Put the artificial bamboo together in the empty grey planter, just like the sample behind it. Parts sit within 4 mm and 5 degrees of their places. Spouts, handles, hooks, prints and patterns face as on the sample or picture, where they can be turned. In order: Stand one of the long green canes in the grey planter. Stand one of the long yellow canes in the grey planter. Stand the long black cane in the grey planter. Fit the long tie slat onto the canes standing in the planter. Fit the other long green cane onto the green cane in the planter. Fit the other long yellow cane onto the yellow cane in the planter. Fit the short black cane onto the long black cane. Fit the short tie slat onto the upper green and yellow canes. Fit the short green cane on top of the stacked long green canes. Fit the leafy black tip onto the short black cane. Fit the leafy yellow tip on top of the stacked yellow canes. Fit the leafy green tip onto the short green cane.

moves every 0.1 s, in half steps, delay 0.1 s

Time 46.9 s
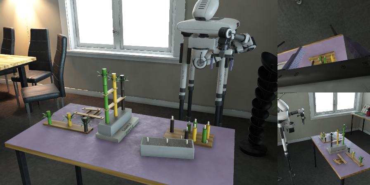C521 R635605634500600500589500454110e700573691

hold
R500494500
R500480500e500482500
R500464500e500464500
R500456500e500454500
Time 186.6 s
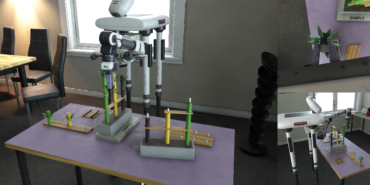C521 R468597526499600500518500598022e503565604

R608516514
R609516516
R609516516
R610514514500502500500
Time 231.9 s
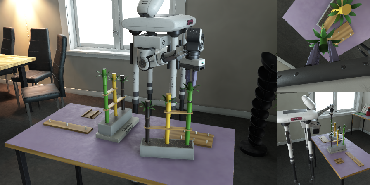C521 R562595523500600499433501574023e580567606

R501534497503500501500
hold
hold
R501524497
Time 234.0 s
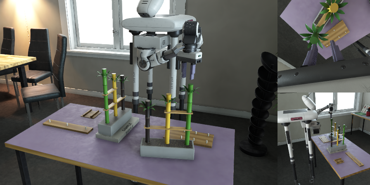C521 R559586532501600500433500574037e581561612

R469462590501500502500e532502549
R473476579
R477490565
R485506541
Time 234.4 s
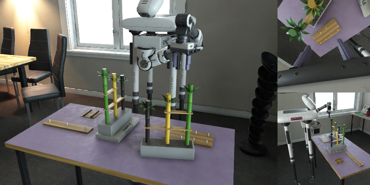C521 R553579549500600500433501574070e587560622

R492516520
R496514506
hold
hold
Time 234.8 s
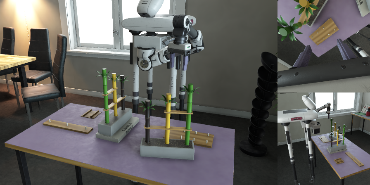C521 R551581553500600500433500574070e589561626

hold
hold
R502502499
hold
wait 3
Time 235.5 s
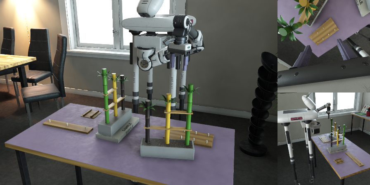C521 R552582553500600500433500574070e590562626

hold
hold
hold
hold
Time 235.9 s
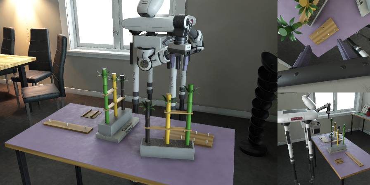C521 R552582553500600500433500574070e590562626

hold
hold
hold
hold
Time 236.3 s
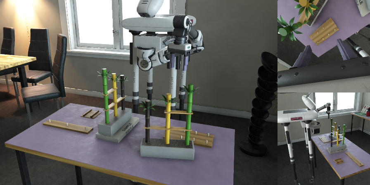C521 R552582553500600500433500574070e590562626

done
